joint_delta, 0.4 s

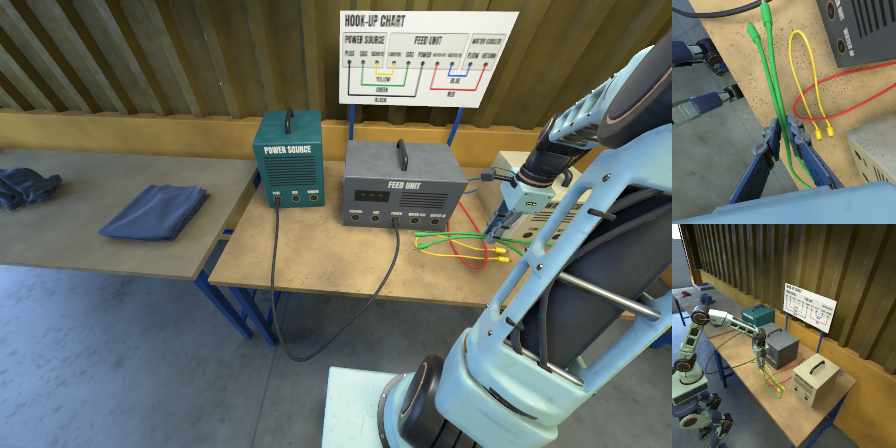R joints 30 21 0 99 0 60 -110, 445 -244 196, 0 0 -100, 99 -17 0, 14. Torso joints 345. Base. Camera 0 143 662, 69 7 -72, 10 -100 0

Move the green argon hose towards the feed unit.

R411453520559497491666494
